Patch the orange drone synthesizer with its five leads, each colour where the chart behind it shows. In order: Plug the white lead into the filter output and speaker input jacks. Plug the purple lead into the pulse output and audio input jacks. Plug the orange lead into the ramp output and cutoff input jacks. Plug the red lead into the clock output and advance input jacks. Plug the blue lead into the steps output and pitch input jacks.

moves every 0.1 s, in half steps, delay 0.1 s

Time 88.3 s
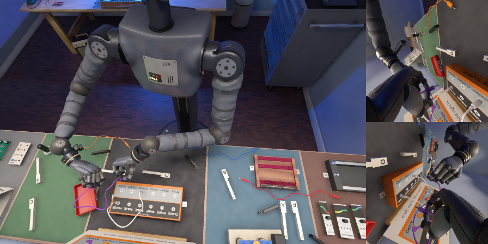C562 R394696280508549413600498508000t518535606i521555608m507545562r490543556l478541551e363670395 L421699290473551418593491464000t518465606i520445608m507455563r490458556l478459551e529688337

R496538501497500503500t500506497i499493496 L498522501
R499520498t501506497 L498518501
R502510499 L500512500
R500504500i501494496 L500504500
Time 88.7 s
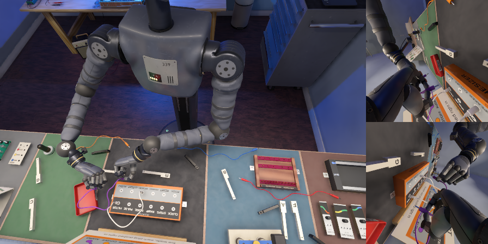C562 R393703280507547412600500508000t518535606i519554608m507545562r490543556l478541551e367674396 L420703290474548417594494467000t518465606i520445608m507455563r490458556l478459551e529691343

hold
hold
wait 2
Lt501493497r500499499l500499500
L502506499
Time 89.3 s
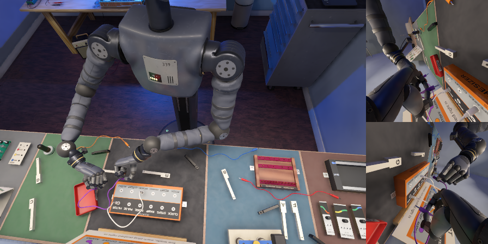C562 R393704280507547412600500508000t519535606i519555608m507545562r490543556l478541551e367674396 L420703290474548417594494467000t518465606i520445608m507455563r490458556l478459551e529691343

L502518496501496502500
L501532492500492503500
L500542490501490504500
L500546484501488504500
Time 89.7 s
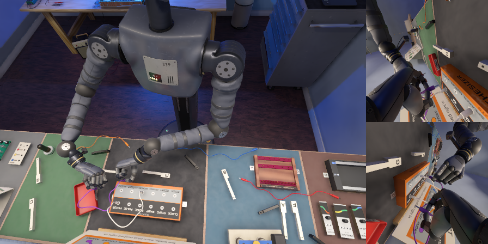C562 R393704280507547412600500508000t519535606i519555608m507545562r490543556l478541551e367674396 L420708288476548416595496471000t518465606i520445608m507455563r490457556l478458551e529691345

L500544477501486504500
L497536471501486504500
L497520461501486504500
L495506453501486504500
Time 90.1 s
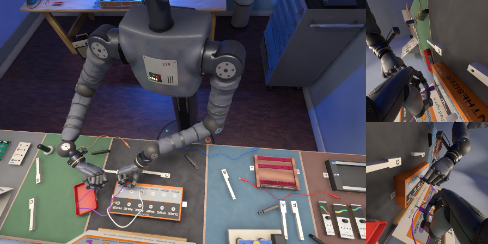C562 R393704280507547412600500508000t519535606i519555608m507545562r490543556l478541551e367674396 L420717283483549414598499480000t518465606i520445608m507455563r490457556l478458551e524693351

L492500449501486504500e470494488
L495500450501488504500e479490474
L501500450500490503500e491488461
L506498454e500488459
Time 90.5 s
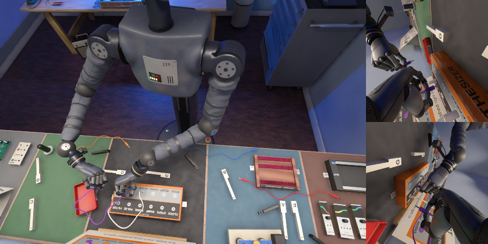C562 R392704280507547412600500508000t519535606i519555608m507545562r490543556l478541551e367674396 L419717272490549413599502490000t518465606i520445608m507455563r490457556l478458551e518691349

R503500500 L511498460e506490467
L512500470e508494475
L510500481e507496484
L505498491e504498492
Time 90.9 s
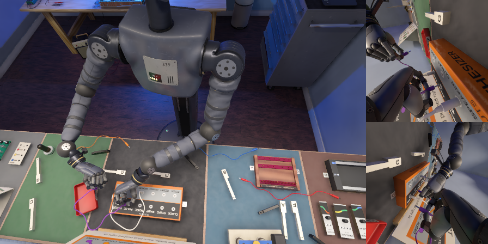C562 R393704280507547412600500508000t519535606i519555608m507545562r490543556l478541551e367674396 L421717264491548413600502491000t518465606i520445608m507455563r490457556l478458551e519689341

L502498496e502498496
Le500500497
L502500499
hold
hold
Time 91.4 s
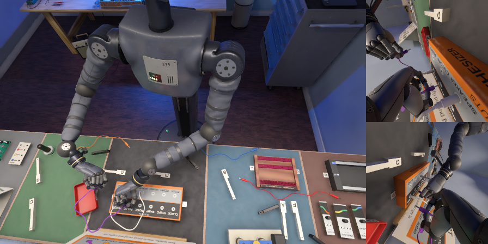C562 R393704280507547412600500508000t519535606i519555608m507545562r490543556l478541551e367674396 L422717263491548413600502491000t518465606i520445608m507455563r490457556l478458551e520689340

R500500500
Rt499507497
hold
hold
hold
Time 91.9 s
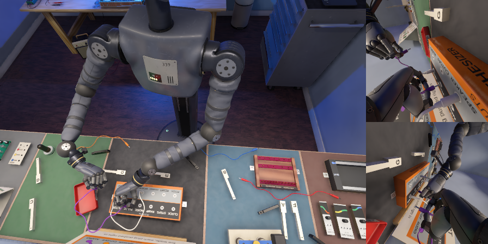C562 R393704280507547412600500508000t517535606i519555608m507545562r490543556l478541551e367674396 L422717263491548413600502491000t518465606i520445608m507455563r490457556l478458551e520689340

L500504500500498503500
L500508500
L501510502
L501508502
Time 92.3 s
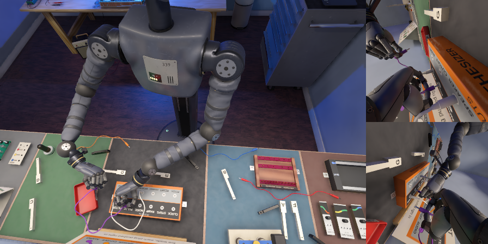C562 R393704280507547412600500508000t517535606i519555608m507545562r490543556l478541551e367674396 L422718263491548413600504492000t518465606i520445608m507455563r490457556l478458551e519689341

L501506504
L500504510
L500502513
L502504512t502493497i501509494
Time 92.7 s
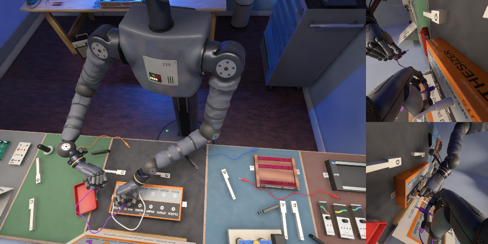C562 R393704280507547412600500508000t517535606i519555608m507545562r490543556l478541551e367674396 L422719264491548413600504492000t517465607i520445608m507455563r490457556l478458551e519690342

hold
L503502503
L501502502
hold
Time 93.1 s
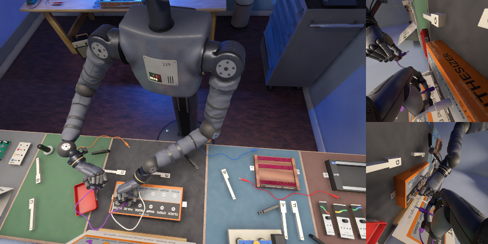C562 R393704280507547412600500508000t517535606i519555608m507545562r490543556l478541551e367674396 L422719266491548413600504492001t518466607i519445608m507455563r490457556l478458551e519690344

hold
hold
L498506501501500502500t502490495i502510493m500500501r500500501
L500510503501500504500t503483491i504515489l501501501
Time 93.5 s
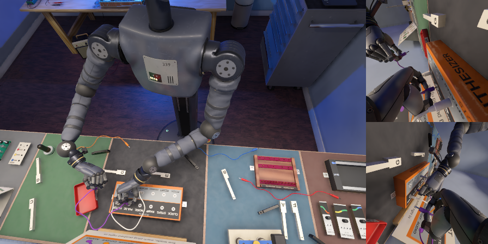C562 R393704280507547412600500508000t517535606i519555608m507545562r490543556l478541551e367674396 L422719266491548413600504492001t518466607i519445608m507455563r490457556l478458551e519690344

L501514502501500504500t504479487i504519485
L503516500502500506500t504479487
L502514499502500509500t504478487i505520485r499500499l500500499
L503518500502500509500m500500499
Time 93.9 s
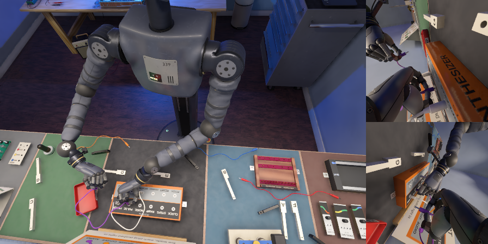C562 R393704280507547412600500508000t517535606i519555608m507545562r490543556l478541551e367674396 L422721266489548413599508492001t517465607i519445608m507455563r490457557l479459552e519691345

L503520500501498507500
L503520500
L503520500501500502500
L503520500501500502500
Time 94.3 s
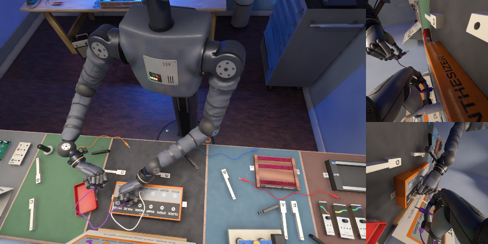C562 R393704280507547412600500508000t517535606i519555608m507545562r490543556l478541551e367674396 L423722266487547413599513492000t516464606i518445609m507455563r490457556l478459551e519691347

L503520500501500502500
Li505521483
L503512503
hold
